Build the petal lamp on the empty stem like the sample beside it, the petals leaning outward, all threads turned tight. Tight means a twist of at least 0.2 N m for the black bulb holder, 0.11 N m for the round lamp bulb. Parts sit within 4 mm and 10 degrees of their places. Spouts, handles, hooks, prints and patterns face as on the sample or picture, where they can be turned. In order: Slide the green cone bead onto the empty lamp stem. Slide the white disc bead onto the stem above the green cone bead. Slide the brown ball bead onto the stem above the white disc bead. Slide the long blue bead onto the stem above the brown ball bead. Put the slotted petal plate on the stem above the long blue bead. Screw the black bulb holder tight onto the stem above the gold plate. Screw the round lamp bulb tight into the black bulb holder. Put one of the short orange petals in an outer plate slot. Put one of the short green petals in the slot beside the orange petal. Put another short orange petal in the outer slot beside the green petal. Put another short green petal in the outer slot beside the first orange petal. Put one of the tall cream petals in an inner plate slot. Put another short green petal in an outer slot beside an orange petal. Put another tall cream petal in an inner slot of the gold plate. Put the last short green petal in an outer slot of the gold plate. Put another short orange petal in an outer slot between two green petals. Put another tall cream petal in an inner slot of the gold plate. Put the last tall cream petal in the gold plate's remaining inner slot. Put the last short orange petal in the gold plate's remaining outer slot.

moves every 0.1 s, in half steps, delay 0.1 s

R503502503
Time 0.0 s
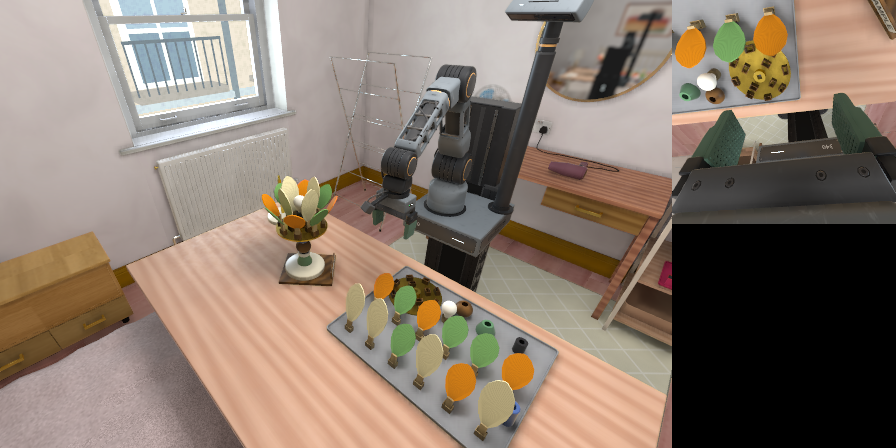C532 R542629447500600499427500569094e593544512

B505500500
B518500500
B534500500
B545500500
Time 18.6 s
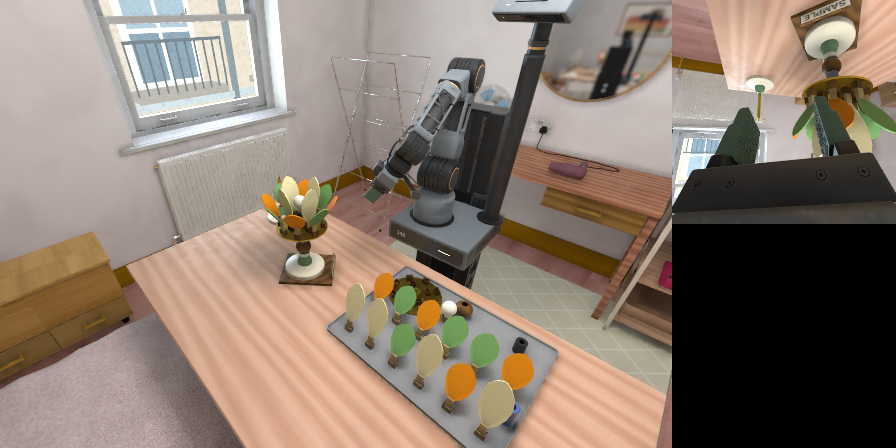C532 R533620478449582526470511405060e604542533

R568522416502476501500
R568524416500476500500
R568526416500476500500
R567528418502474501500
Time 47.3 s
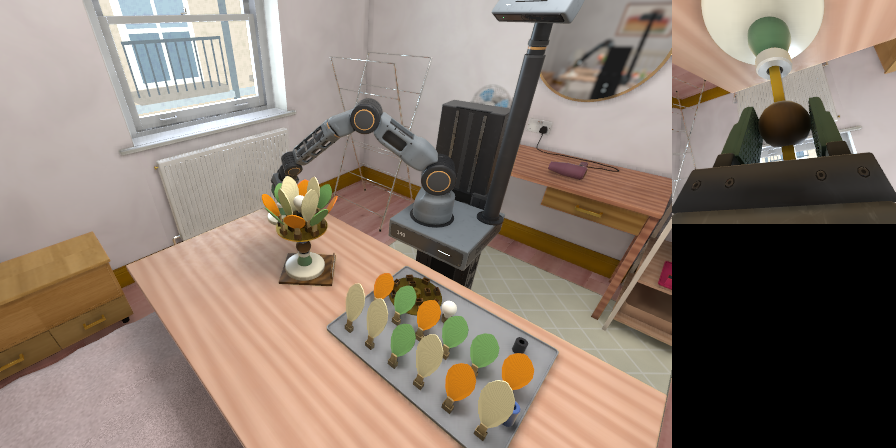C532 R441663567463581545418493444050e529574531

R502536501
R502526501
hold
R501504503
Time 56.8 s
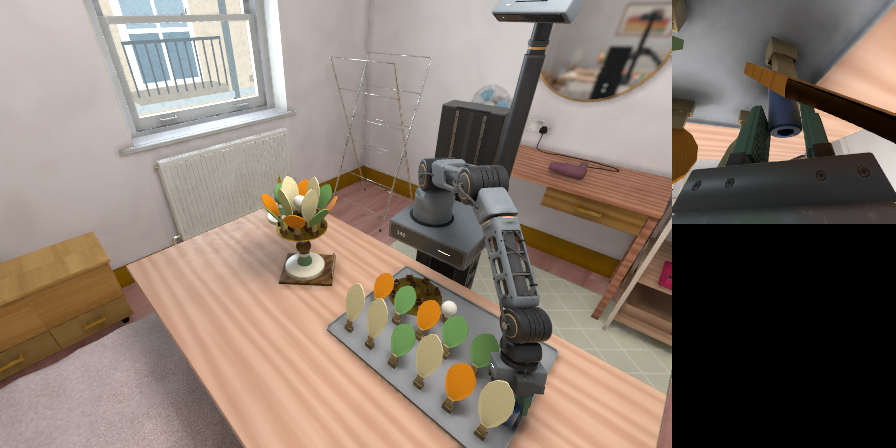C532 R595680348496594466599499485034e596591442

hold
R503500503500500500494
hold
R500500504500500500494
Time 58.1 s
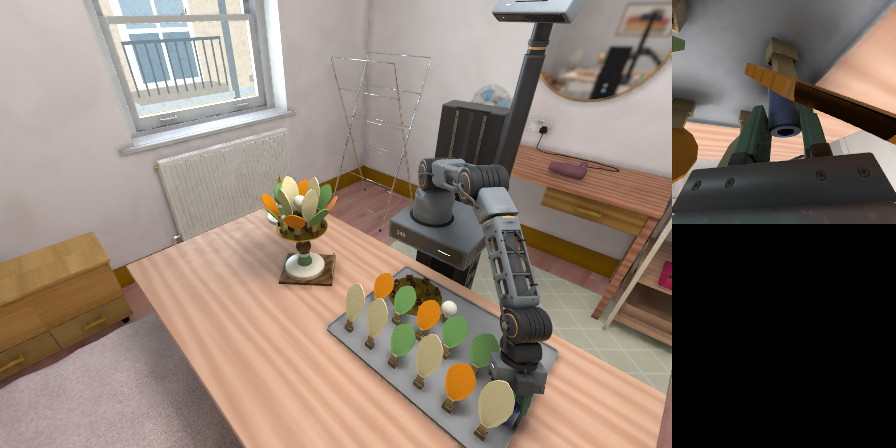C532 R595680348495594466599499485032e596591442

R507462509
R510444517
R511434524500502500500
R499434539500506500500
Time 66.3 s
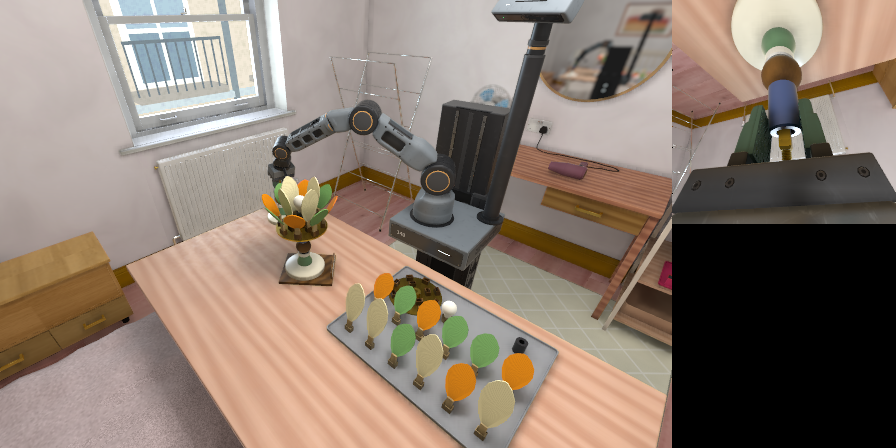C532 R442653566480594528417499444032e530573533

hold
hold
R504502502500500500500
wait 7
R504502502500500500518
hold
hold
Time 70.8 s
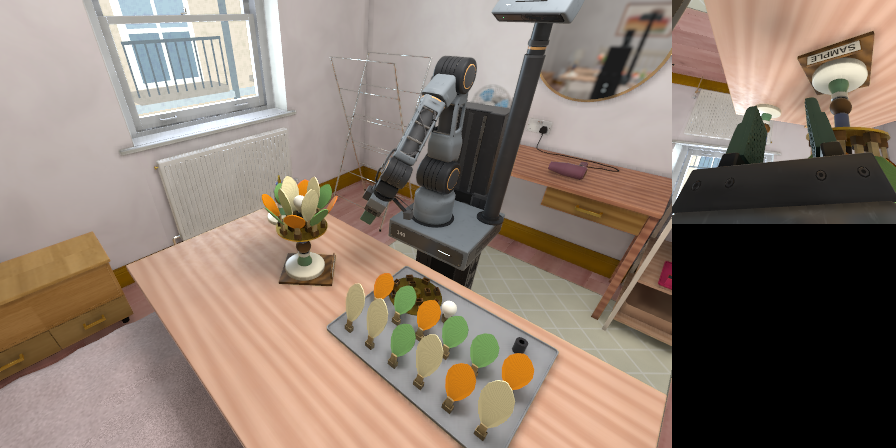C532 R530640477465588531466519408039e591539514

R568532422507478503500
R570538427501476507500
R571544430496476509500
R571550434491476511500
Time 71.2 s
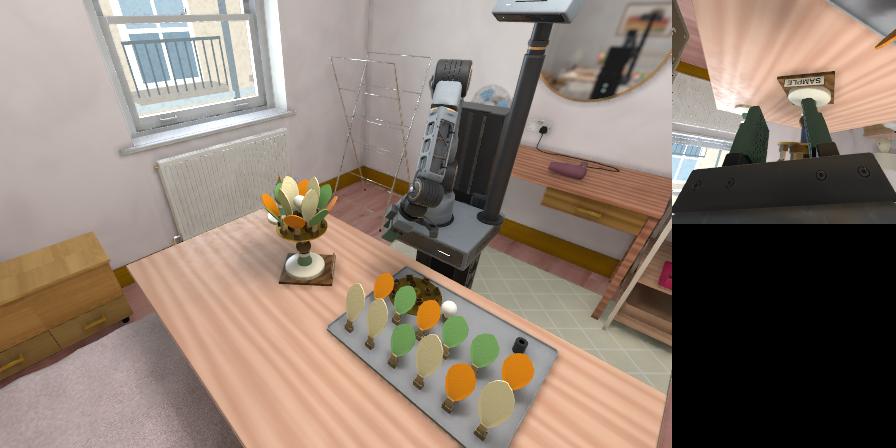C532 R545648461455585527481520404039e588540503

R571556439486474513500
R573560444481474514500
R573560446481474514500
R567558450482476512500
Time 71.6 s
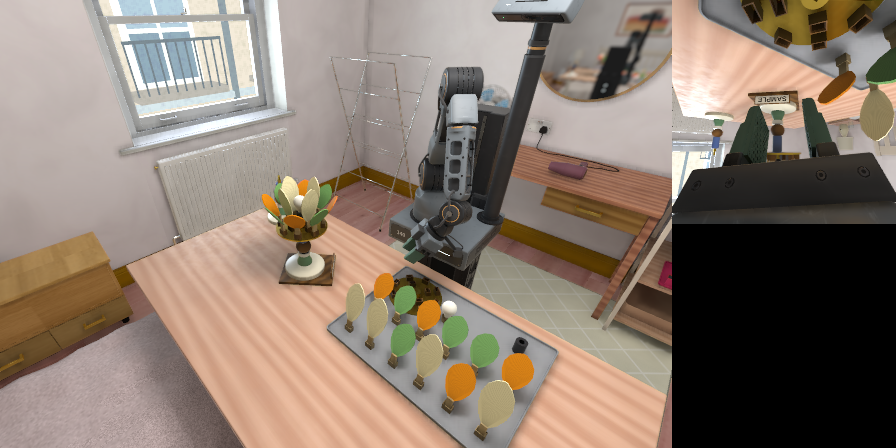C532 R560660449443582507498507400039e592544488

R551550461485482509500
R533544473491488505500
R513538486495494502500
R500530496
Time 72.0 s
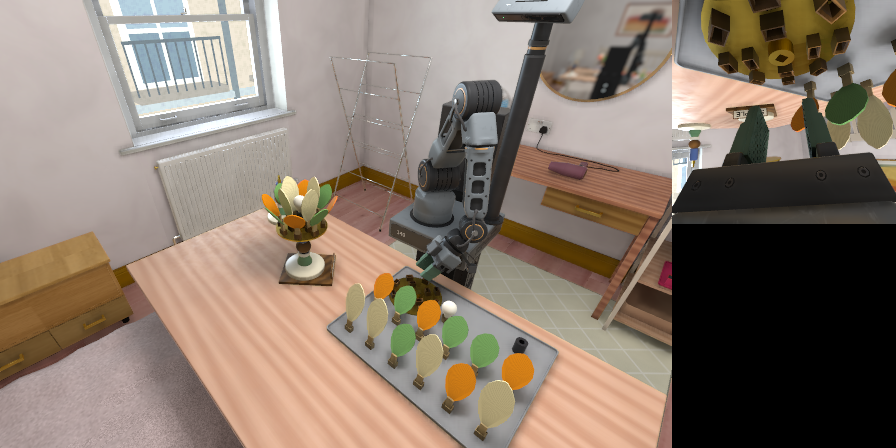C532 R567669442438579496507500400039e597550476

R497518501
hold
hold
R502502501
R499512502
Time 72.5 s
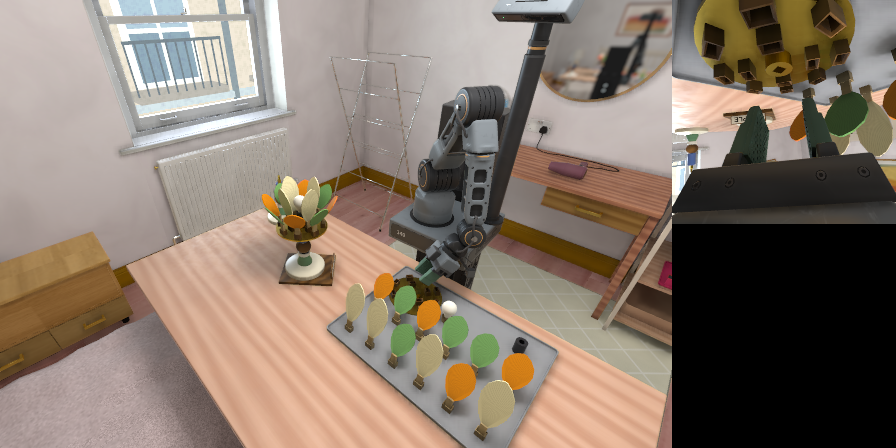C532 R567671442439579495507500400039e597551474

R495526502
R491538501
R488546502
R487546501
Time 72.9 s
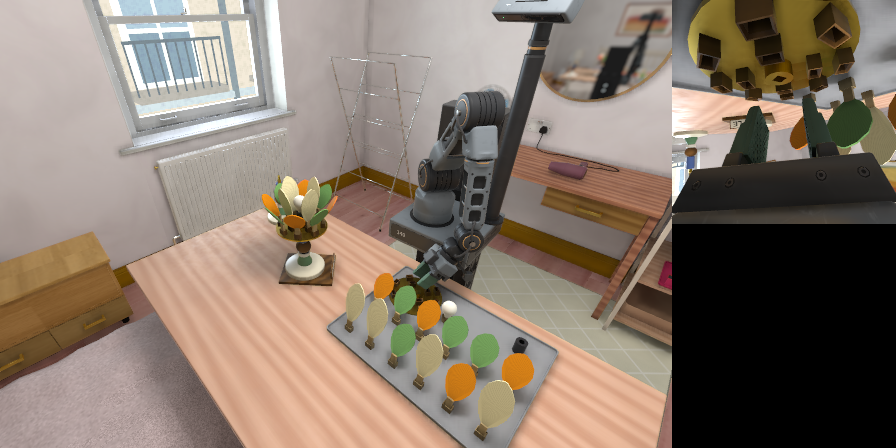C532 R565677442439579495507500400039e596556466

R489542500
R493532501
R495522502
hold
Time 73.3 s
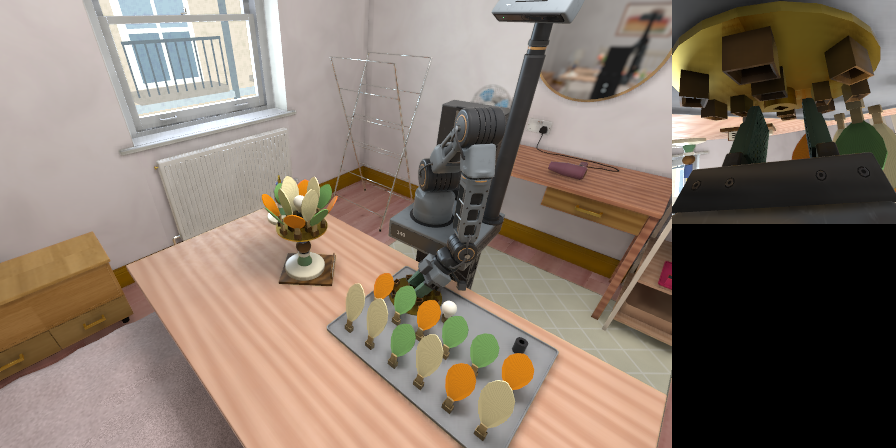C532 R562685442439579495507500400039e594562460

R501504503
hold
R503502503500500500462
hold
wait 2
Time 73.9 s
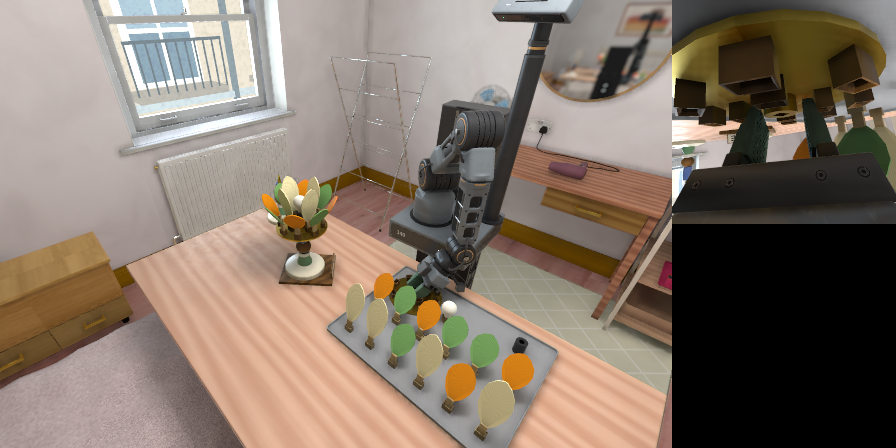C532 R562686442439579495507500400039e594562460

hold
hold
hold
hold
R506486502
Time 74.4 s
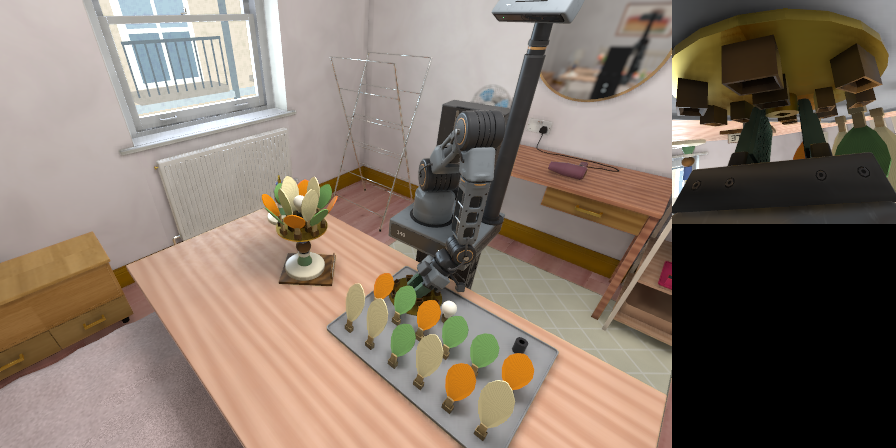C532 R562686442439579495507500400031e594562460

R510466502
R517444505
R521430513503502499500
R511426526509506493500
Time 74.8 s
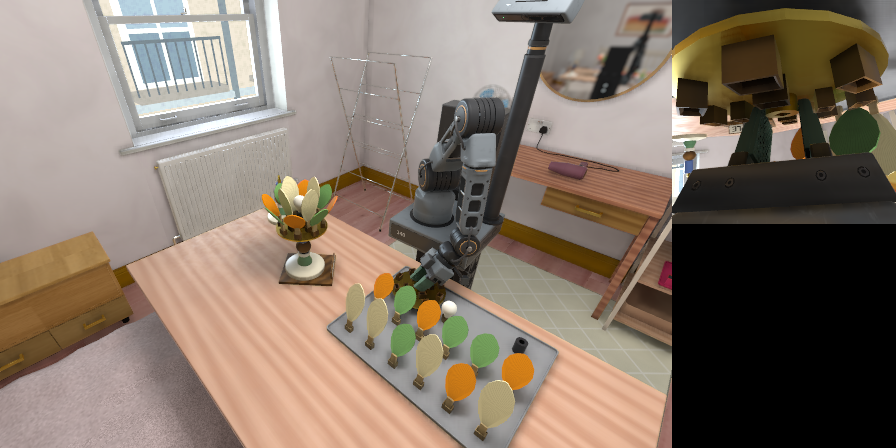C532 R565675443439579496507501400031e596553471

R496426540517510490500
R483430551523514488500
R477434560528518486500
R474436563530520485500
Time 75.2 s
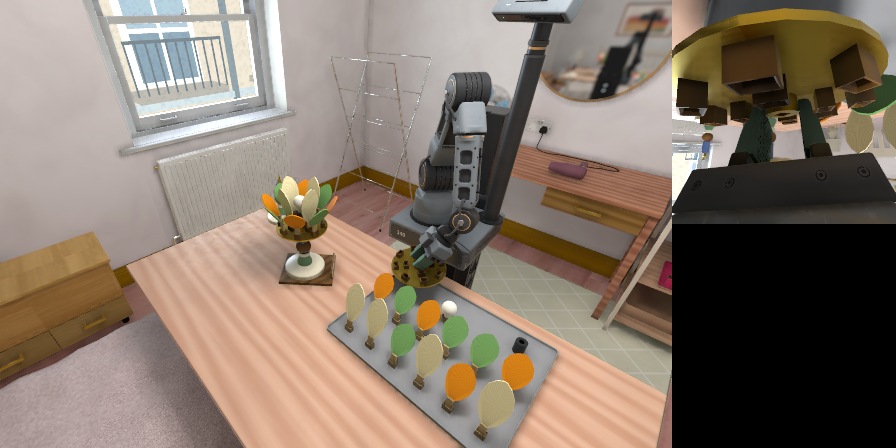C532 R561659453448584515498516401031e591543490

R471436564528520486500
R464436570526522489500
R457440577525524491500
R450444579523526497500
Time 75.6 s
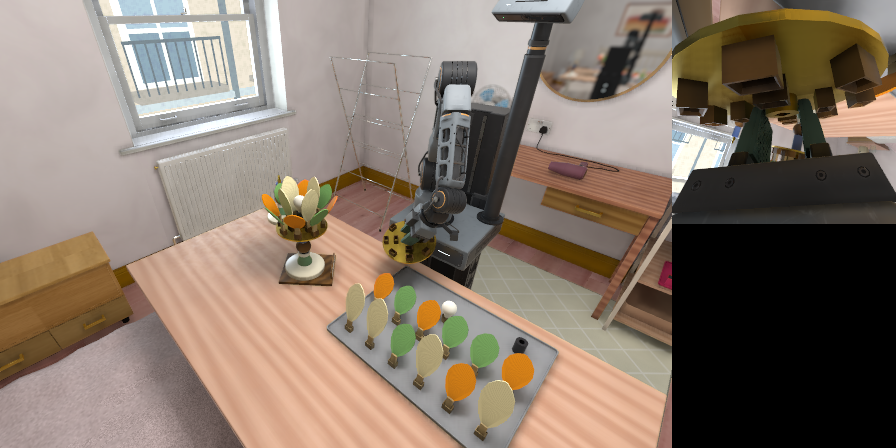C532 R553646467460583539485536408031e590540505

R445448579520526500500
R441452579518528503500
R438456580516530504500
R435460581514530508500
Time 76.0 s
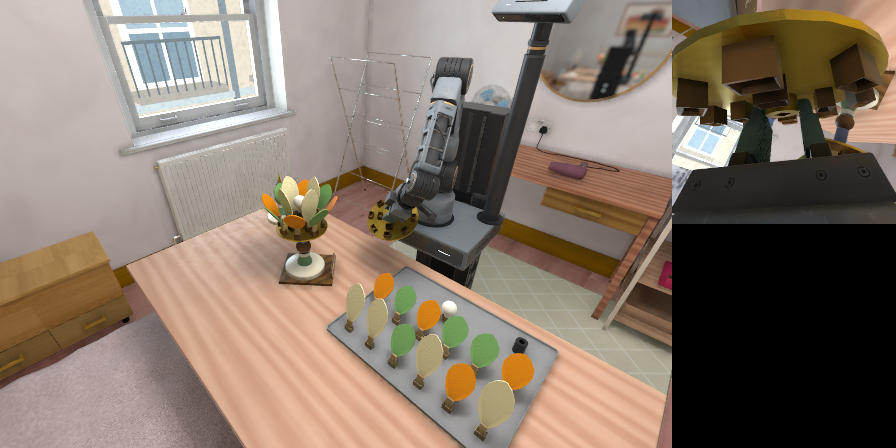C532 R540635484470577556467547418031e591539513

R434464581513528510500
R432466580511528511500
R432468580511528511500
R432468580510530513500
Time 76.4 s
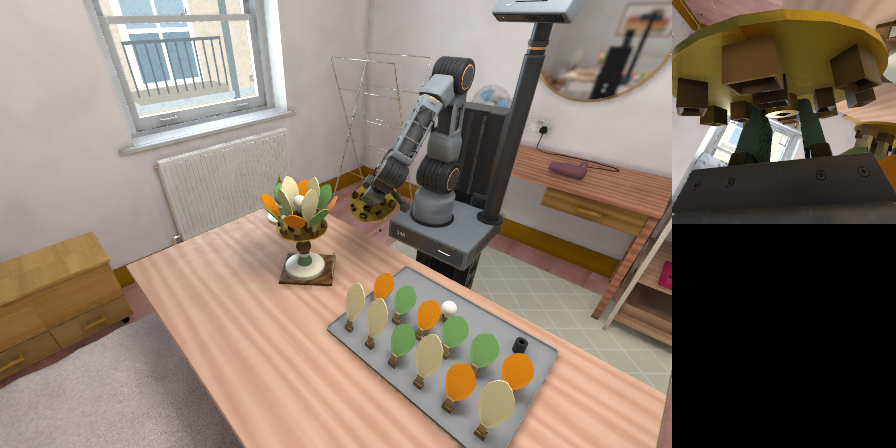C532 R525628501478571567448550431031e590539513

R430472579509530515500
R428474578509528515500
R428476578508528516500
R428476578508528516500
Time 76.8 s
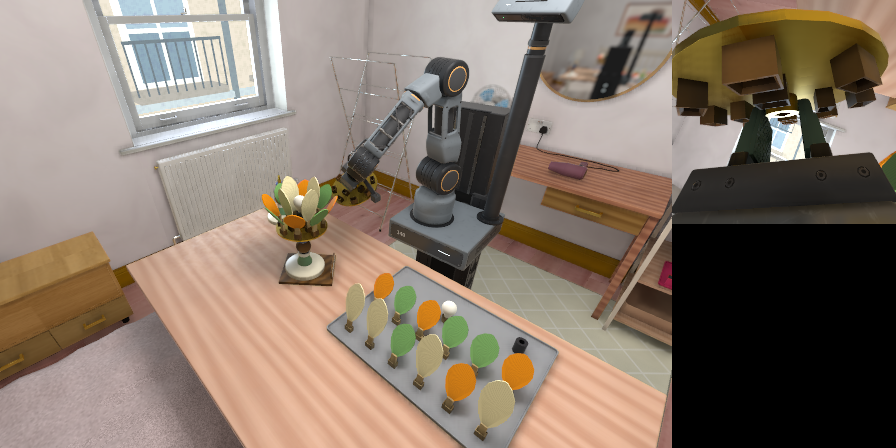C532 R510623517487565575429546447031e583540511

R427478580506528516500
R425482579506530516500
R424486577504530517500
R423488574504528517500
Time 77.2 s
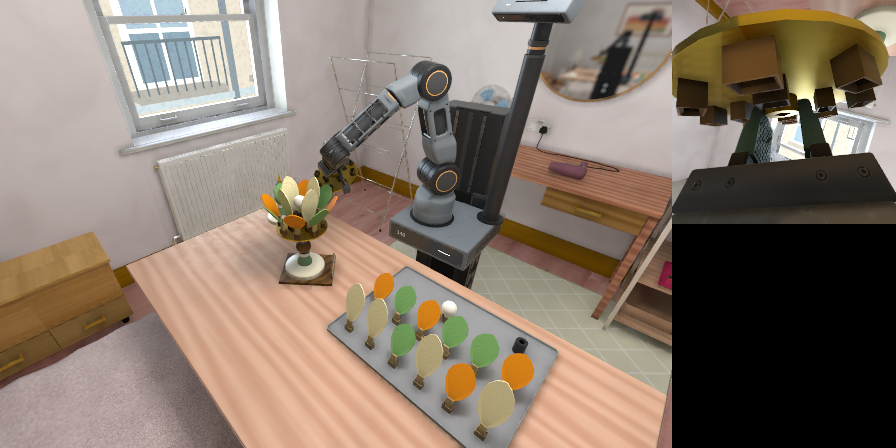C532 R494619533497562579414539466031e570543511

R423492574502528516500
R421496573501528518500
R420502572499528519500
R419510570495528517500
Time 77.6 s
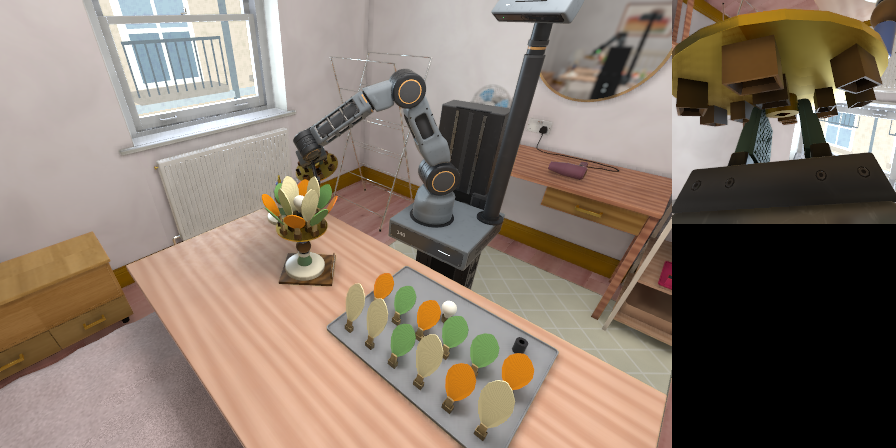C532 R477617548506562578405528485031e554549514

R416518565492528518500
R416526560489528521500
R416534556486526522500
R417538552486524522500
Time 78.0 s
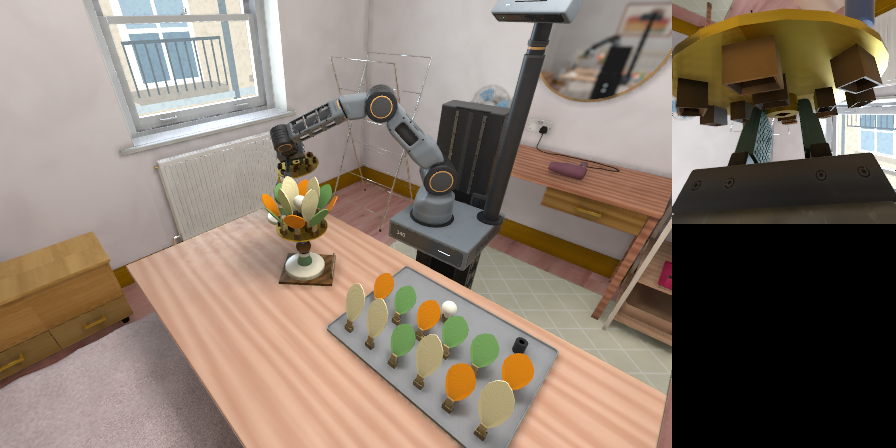C532 R458622560512570570401513504031e536563521

R421540549487524521500
R437536541489520517500
R458532532490514513500
R481528520494508508500
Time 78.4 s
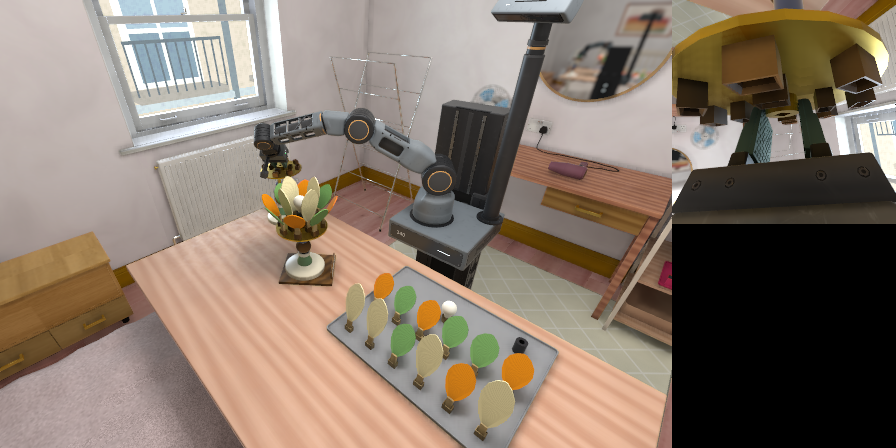C532 R443629568513578561402502518031e523581527

R496526509
R503516503
hold
hold
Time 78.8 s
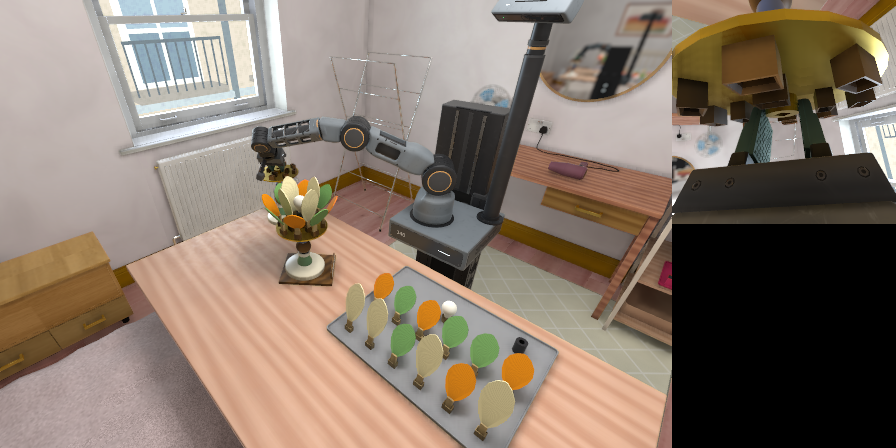C532 R442633569512579560402501519031e522585528

hold
R508502501
R508506501
R506510500499498502500
R506512500
R506510500
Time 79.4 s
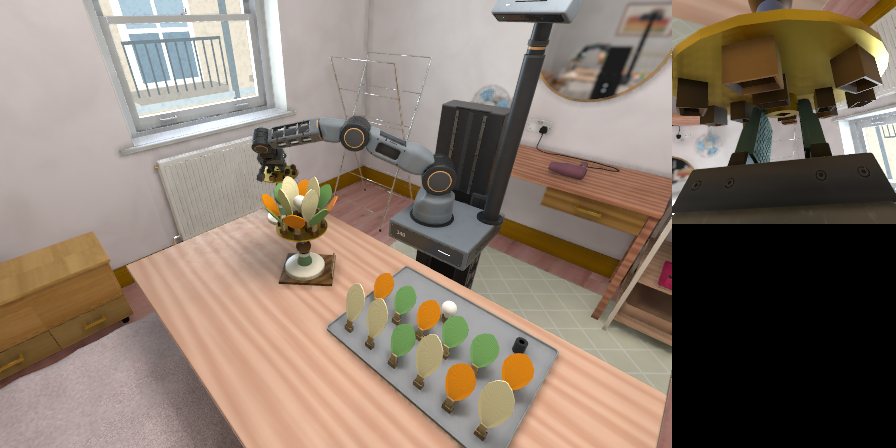C532 R442635569511579560402500518031e522584528

R506510500
R506510500
R506510500
R506510500
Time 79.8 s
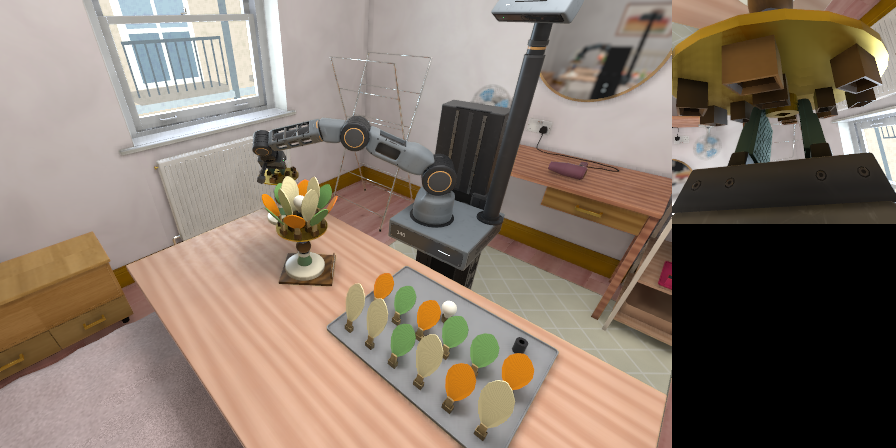C532 R442637569511579560402500518031e522585528

R506510500
R506510500
R506510502
R506510502
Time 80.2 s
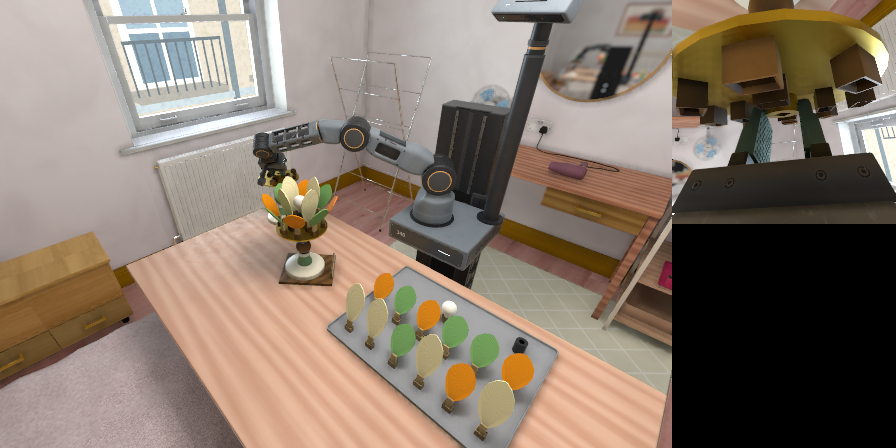C532 R442639569511579560402500518031e522585528

R506510500
R506510500
R506510500
R506510500
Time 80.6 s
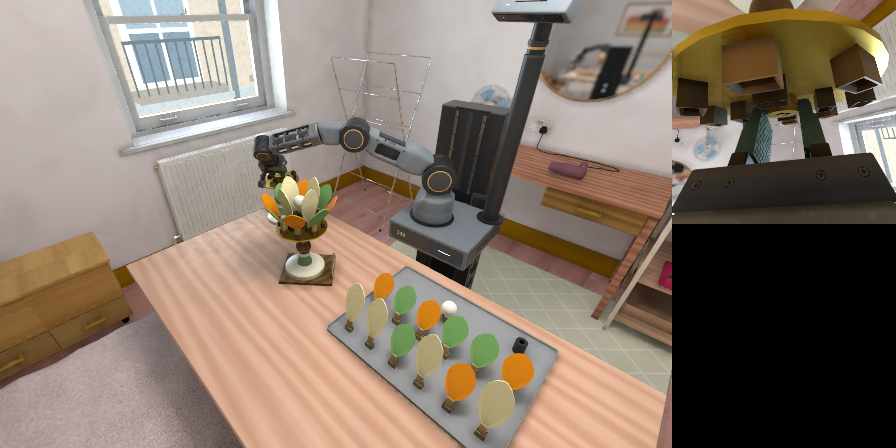C532 R442641569511579560402500518031e521586528

R506510500
R506510500
R506510502
R506506502
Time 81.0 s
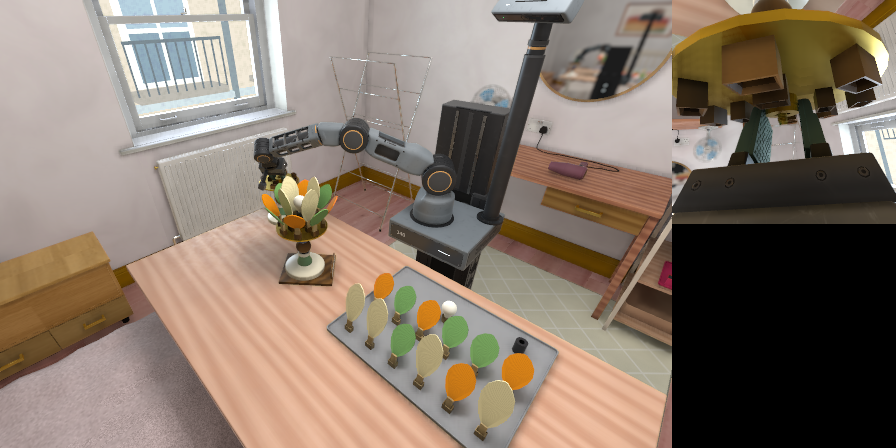C532 R442644569511579560402500518031e521587528

hold
hold
R506506502500500500510
hold
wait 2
